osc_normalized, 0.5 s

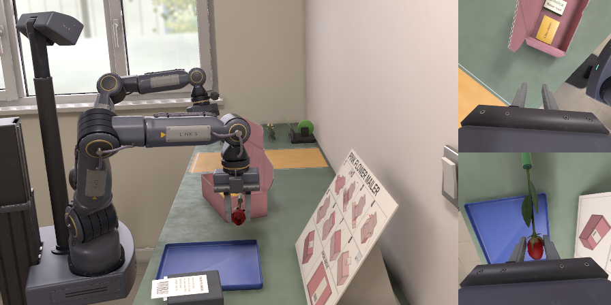R 418 -413 123, 1 2 -100, 95 -31 0, 35. L 495 245 183, 7 -20 -98, -94 -33 0, 30. Base. Camera 92 -1599 602, 24 94 -25, 96 -27 -5

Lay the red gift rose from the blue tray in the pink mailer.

[0.183, 0.715, 0.046, 0.031, -0.022, 0.162, 0.41, 0.000, 0.002, -0.001, 0.000, 0.000, 0.000, 0.46, 0.000, 0.000, 0.000]
